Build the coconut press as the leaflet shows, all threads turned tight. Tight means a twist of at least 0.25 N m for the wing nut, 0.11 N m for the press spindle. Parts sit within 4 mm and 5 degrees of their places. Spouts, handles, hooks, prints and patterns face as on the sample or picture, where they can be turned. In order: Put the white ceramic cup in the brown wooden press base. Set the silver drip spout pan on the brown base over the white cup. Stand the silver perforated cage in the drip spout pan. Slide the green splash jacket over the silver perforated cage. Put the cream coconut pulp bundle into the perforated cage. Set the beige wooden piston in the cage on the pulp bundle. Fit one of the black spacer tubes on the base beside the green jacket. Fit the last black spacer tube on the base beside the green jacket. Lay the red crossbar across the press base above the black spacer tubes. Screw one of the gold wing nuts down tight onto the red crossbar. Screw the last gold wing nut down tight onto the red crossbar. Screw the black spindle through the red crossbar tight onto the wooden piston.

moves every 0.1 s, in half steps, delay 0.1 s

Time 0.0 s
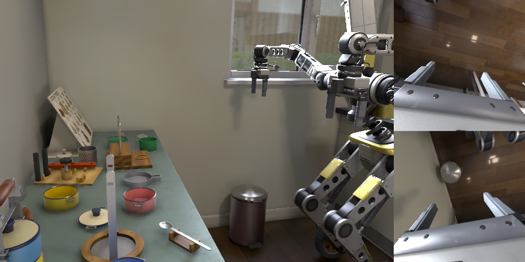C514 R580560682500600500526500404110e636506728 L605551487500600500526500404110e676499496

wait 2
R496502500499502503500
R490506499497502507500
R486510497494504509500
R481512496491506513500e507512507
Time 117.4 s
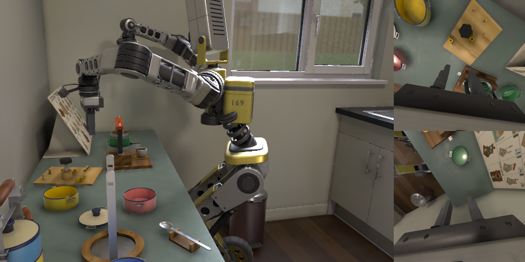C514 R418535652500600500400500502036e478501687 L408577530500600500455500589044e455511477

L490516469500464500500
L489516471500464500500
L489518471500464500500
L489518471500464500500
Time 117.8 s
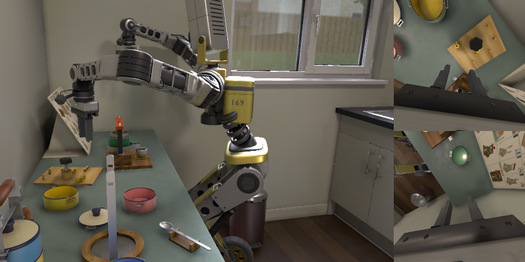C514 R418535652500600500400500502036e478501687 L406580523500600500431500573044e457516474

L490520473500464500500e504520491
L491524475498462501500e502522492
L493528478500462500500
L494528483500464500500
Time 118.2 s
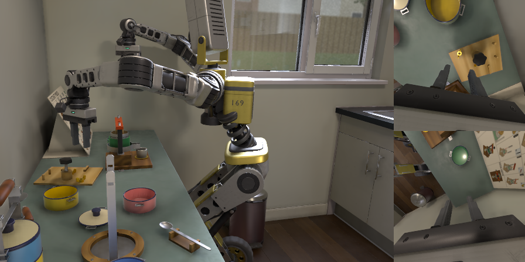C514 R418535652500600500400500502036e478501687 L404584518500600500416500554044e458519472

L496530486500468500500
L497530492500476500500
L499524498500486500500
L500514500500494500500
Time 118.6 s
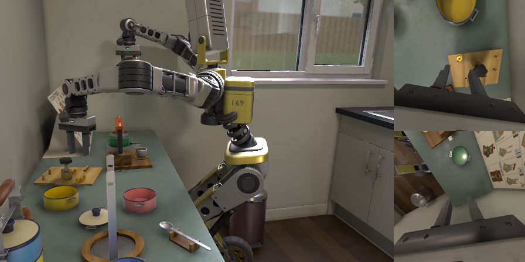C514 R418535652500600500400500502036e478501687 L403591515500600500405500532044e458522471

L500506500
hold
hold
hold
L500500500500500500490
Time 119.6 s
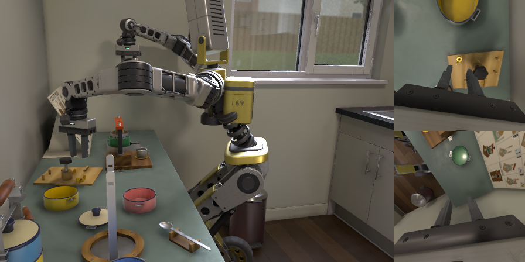C514 R418535652500600500400500502036e478501687 L403593515500600500404500529034e458522471

L500538500e494522499
L499554498e491528501
L499562498e489524505
L500564500
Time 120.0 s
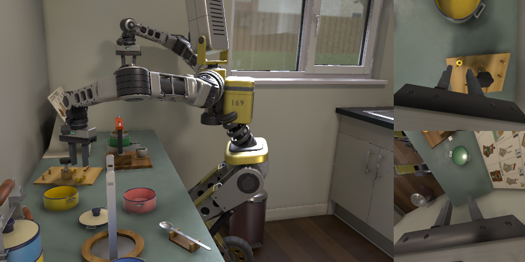C514 R418535652500600500400500502036e478501687 L403601515501600500404500529034e456526471

L500556500
L500544500
L500528500
L500516500
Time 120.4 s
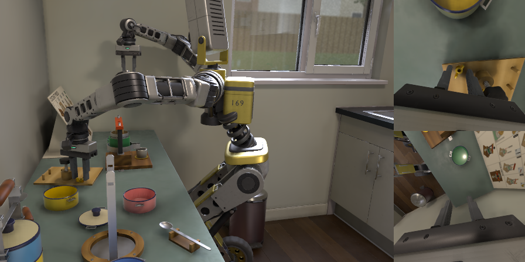C514 R418535652500600500400500502036e478501687 L403613515501600500404501530034e454530472

hold
hold
hold
L500500500500500500475
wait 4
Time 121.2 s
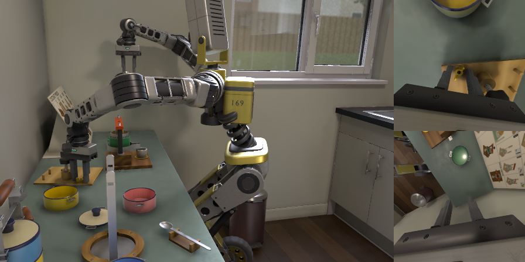C514 R418535652500600500400500502036e478501687 L402615515500600500404500530034e453531473

hold
hold
hold
L500492500
L500478500
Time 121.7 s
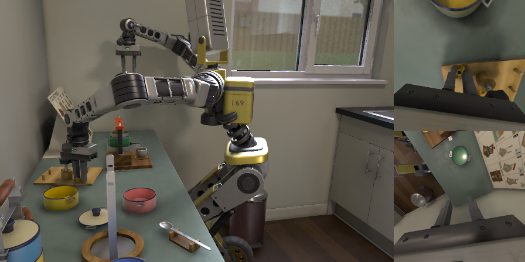C514 R418535652500600500400500502036e478501687 L403615515500600500404500530016e453531473

L502462503
L504446507
L512434519500498500500
L522424536500496500500
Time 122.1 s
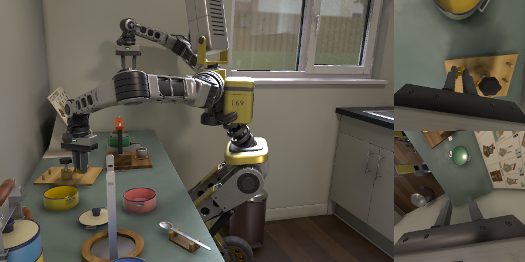C514 R418535652500600500400500502036e478501687 L403607516500600500404500530016e455529472

L529420550500494500500
L535420559e496464512
L538422564499496498500e492458517
L542424566499496498500e487460525
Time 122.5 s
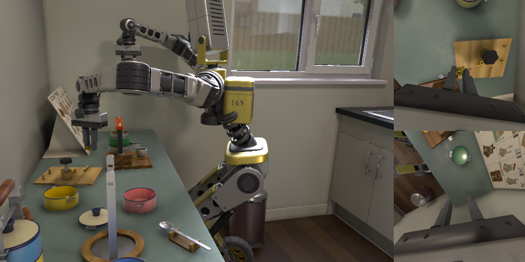C514 R418535652500600500400500502036e478501687 L410588527500600500403500526016e456522472

L541426569500496500500e487462527
L541428569500496500500e488460529
L540432567502496499500e486458535
L539442565502496499500
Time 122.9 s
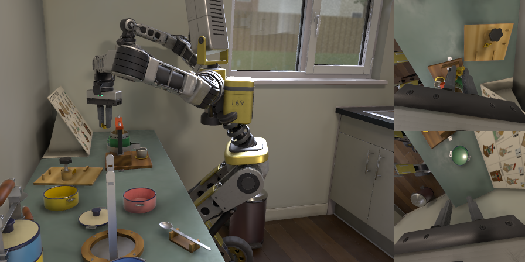C514 R418535652500600500400500502036e478501687 L419572542500600499403500523016e454514478

L535460559502496499500
L530482547499496498500
L521504534
L511522517
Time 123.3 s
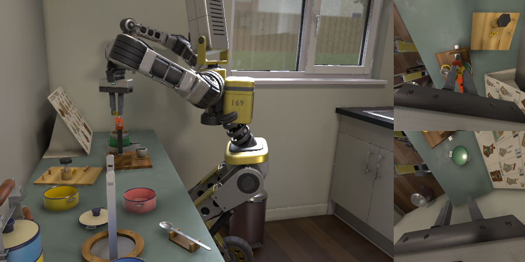C514 R418535652500600500400500502036e478501687 L427565554500600499402500520016e451506485

L503524505
L501516502
L500508500
hold
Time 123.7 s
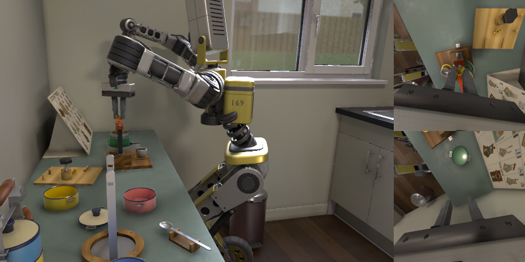C514 R418535652500600500400500502036e478501687 L428569555500600499402500520016e449507487

hold
hold
L500506500
L500514500
L499520498
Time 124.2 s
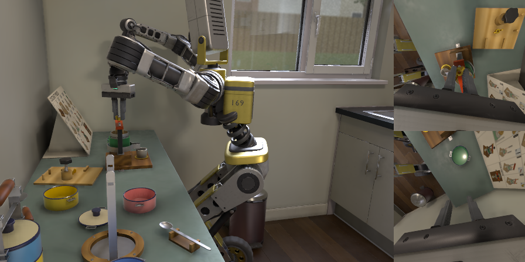C514 R418535652500600500400500502036e478501687 L428570555500600499402501520016e449508487

L499520498
L500514500
L500508500
hold
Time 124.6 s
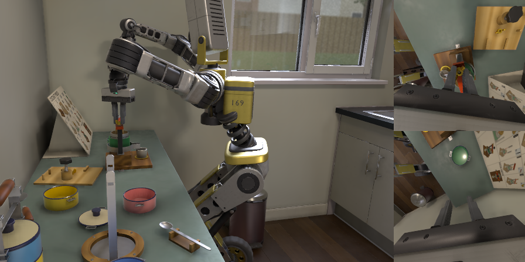C514 R418535652500600500400500502036e478501687 L427573555500600499402501520016e448509487

hold
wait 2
L500500500500526500500
L500500500500556500500
L500500500500582500500e498508497
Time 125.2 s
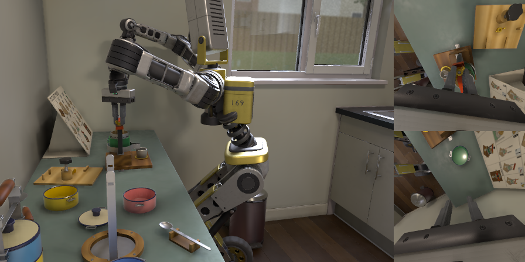C514 R418535652500600500400500502036e478501687 L427574555500600499403500522016e448510487

L498500501500598500500
L498500501500606500500
L498500501502608499500
L498500501502608499500e498510497
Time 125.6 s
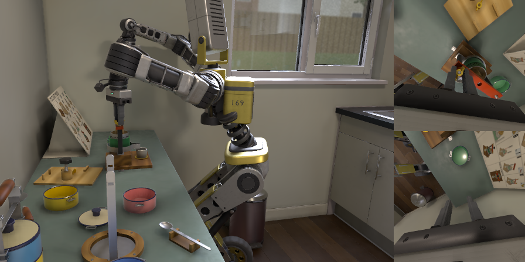C514 R418535652500600500400500502036e478501687 L427574555500600499444501583016e447512486

L498500501500606500500
L498500501501606502500
L500500500500608500500
L500500500500608500500e497508499
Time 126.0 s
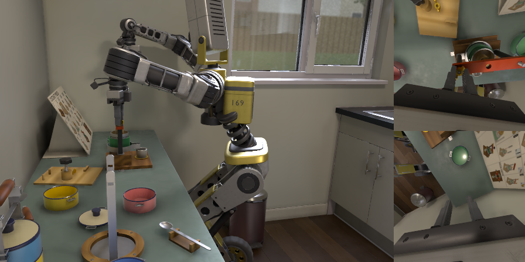C514 R418535652500600500400500502036e478501687 L427574555500600500521500598016e446515486

L500500500500608500500
L500500500500608500500
L500500500502608499500
L500500500502608499500e499510498
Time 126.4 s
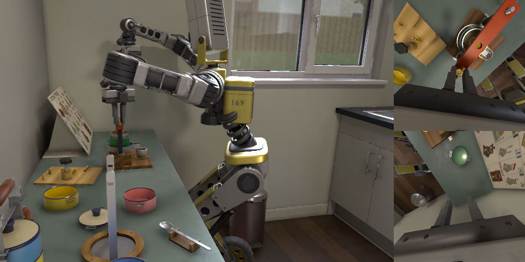C514 R418535652500600500400500502036e478501687 L427574555500600499585500552016e445518486

L500500500500608500500
L500500500500608500500
L500500500500608500500
L500500500500608500500e499504498
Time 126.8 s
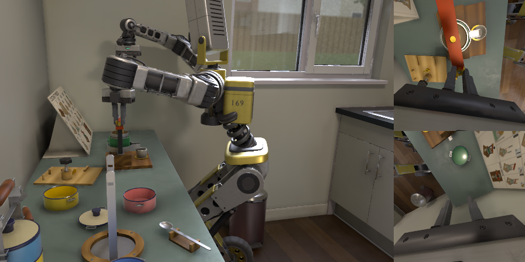C514 R418535652500600500400500502036e478501687 L427574555500600500599500484016e444521485

L500500500500608500500
L500500500500608500500
L500500500500608500500
L500500500500608500500
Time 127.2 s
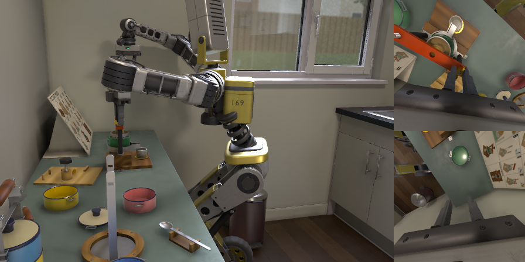C514 R418535652500600500400500502036e478501687 L428574555500600500547500412016e444523485

L500500500500608500500e498506501
L500500500500608500500
L500500500500608500500
L500500500500608500500
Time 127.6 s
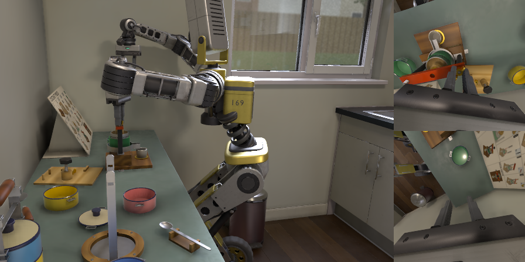C514 R418535652500600500400500502036e478501687 L428574555500600500469500405016e444525485

L500500500500604500500e498506501
L500500500500590500500
L500500500500570500500
L500500500500540500500
